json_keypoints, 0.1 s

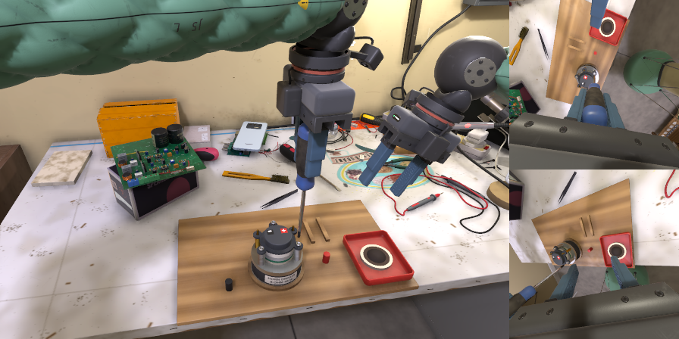R 627 -362 923, 15 39 -91, -33 -84 -42, 60. L 647 -208 1006, 0 0 -100, -96 27 0, 29. Camera 342 65 1261, 71 -43 -56, -52 -86 1
{"right": {"points": [608.5, -409.8, 1031.9, 640.2, -328.7, 940.1, 613.7, -396.2, 906.2]}, "left": {"points": [647.5, -208.4, 1126.1, 623.7, -201.3, 1006.1, 670.8, -214.3, 1006.0]}}

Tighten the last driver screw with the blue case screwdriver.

{"right": {"points": [609.0, -410.0, 1031.5, 640.6, -328.8, 939.7, 614.1, -396.3, 905.8]}, "left": {"points": [653.3, -207.9, 1130.6, 644.0, -209.4, 1010.5, 663.6, -205.3, 1010.6]}}
